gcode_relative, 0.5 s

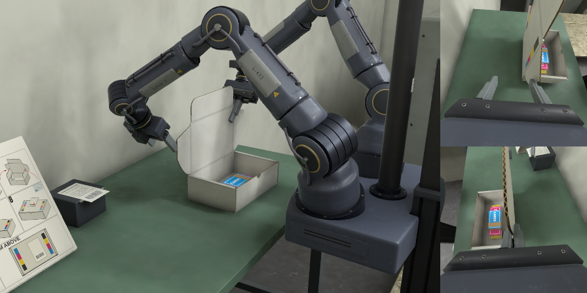R 514 -113 972, -1 67 -75, 100 2 0, 3. L 555 161 958, 1 -67 -74, -100 -2 0, 68. Base. Camera -388 1267 1483, 53 -78 -34, -82 -57 1

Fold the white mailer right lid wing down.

T1 G91 G1 X0.0 Y0.0 Z0.0 A0.0 B0.0 C0.0 S0.0
T2 G91 G1 X-29.8 Y-11.4 Z0.3 A0.0 B0.0 C0.0 S68.2
